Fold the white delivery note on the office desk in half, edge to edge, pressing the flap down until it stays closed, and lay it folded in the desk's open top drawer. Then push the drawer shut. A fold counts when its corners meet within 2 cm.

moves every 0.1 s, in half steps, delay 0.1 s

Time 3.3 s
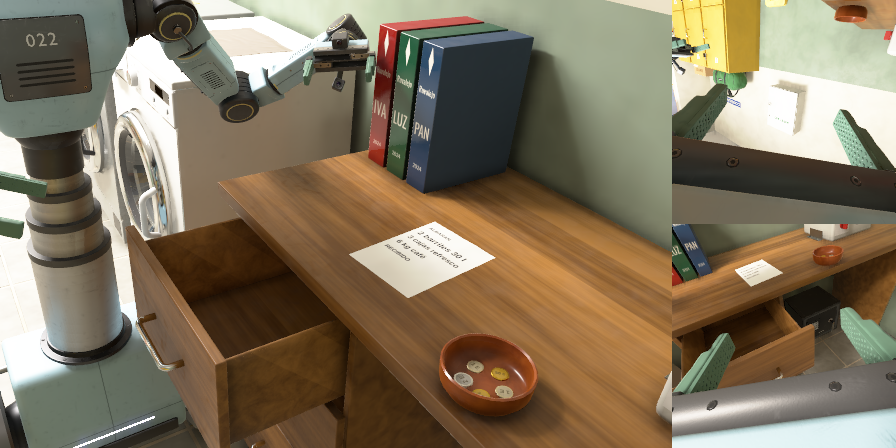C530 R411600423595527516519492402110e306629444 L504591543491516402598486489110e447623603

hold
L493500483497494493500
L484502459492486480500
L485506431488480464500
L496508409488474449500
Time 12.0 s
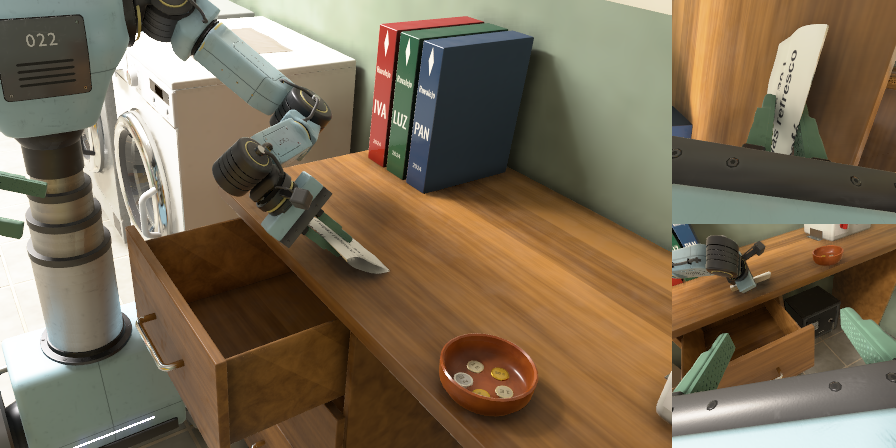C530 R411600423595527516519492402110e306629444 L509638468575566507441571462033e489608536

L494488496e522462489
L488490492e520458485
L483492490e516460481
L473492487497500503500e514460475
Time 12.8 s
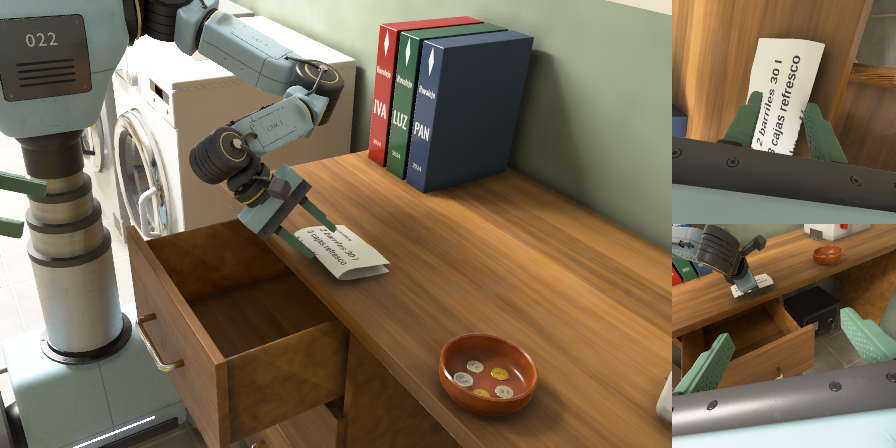C530 R411600423595527516519492402110e306629444 L499634464571570505438567459044e495593528

L473488513487498522500e517470521
L479488523487498527500e523468540
L480488525487498527500e522468543
L482490520489498522500
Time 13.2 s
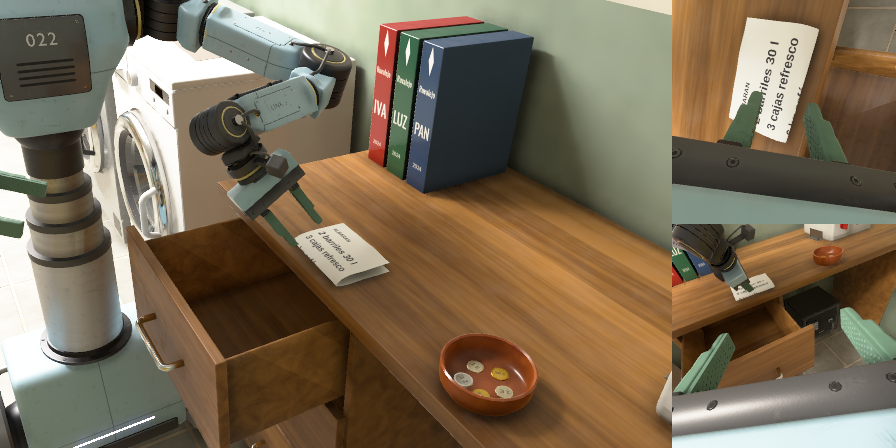C530 R411600423595527516519492402110e306629444 L493631467559581499428552454044e498586532

L486492514491498515500
L493496509495500509500
hold
hold
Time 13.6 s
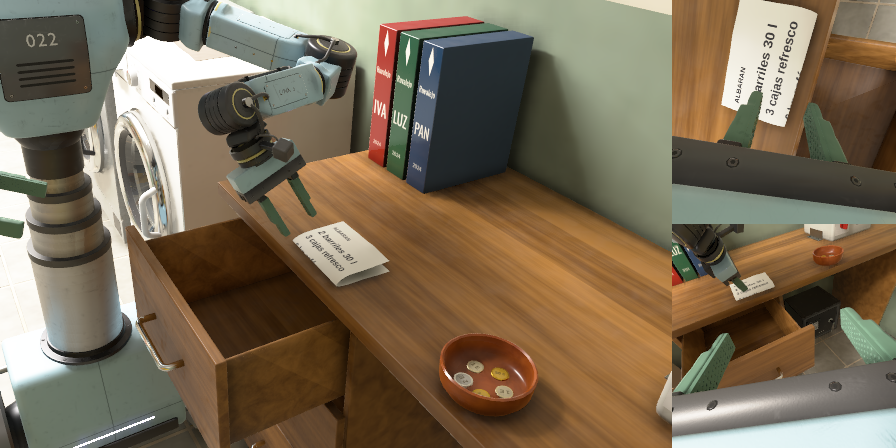C530 R411600423595527516519492402110e306629443 L491630470550586495424542451044e500583538

hold
hold
L507512501498502505484
L513524506494504511463
L519534510490504517500
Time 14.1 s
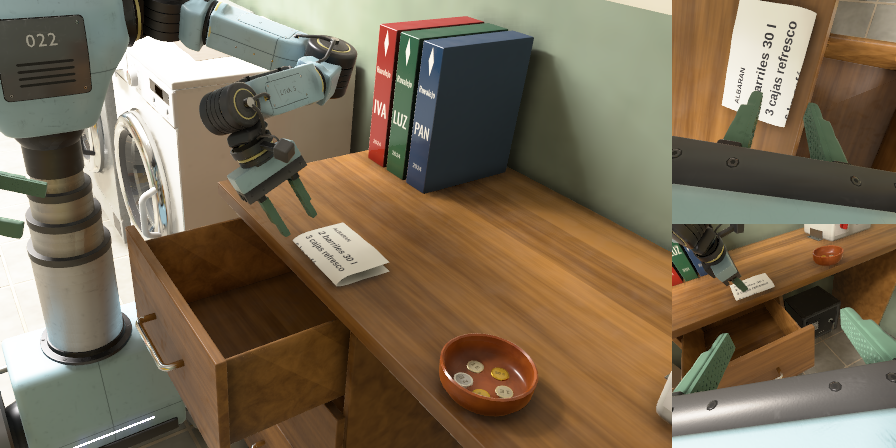C530 R411600423595527516519492402110e306629443 L491631470549587494423541451039e501583539

L519538510487506520476
L514540507491506515500
L506536504496504506500
L502530499
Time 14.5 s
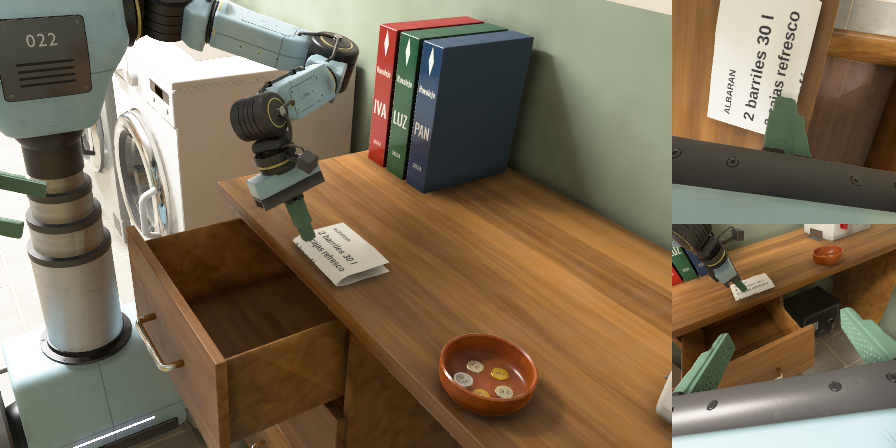C530 R411600423595527516519492402110e306629443 L495640472537592486416526452000e501585550

L502524499
L500520500
L500518500
L498518501
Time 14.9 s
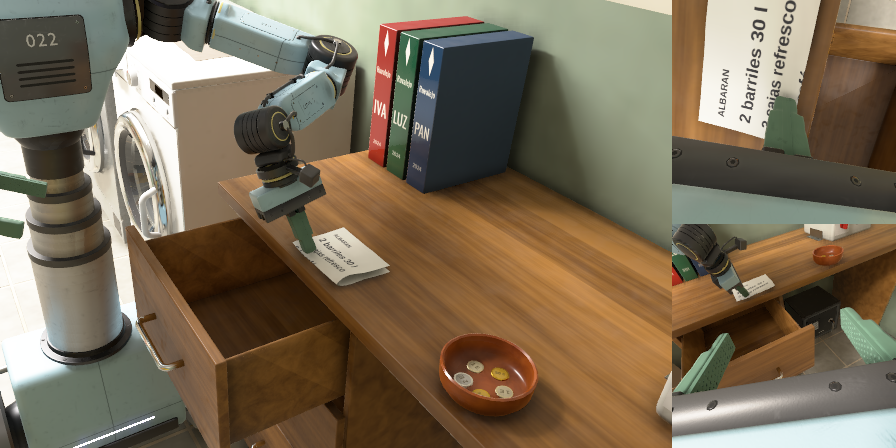C530 R411600423595527516519492402110e306629443 L495644472537592485416526452000e501586550

L498516501501500502500
L500492500
L503466492
L520456464
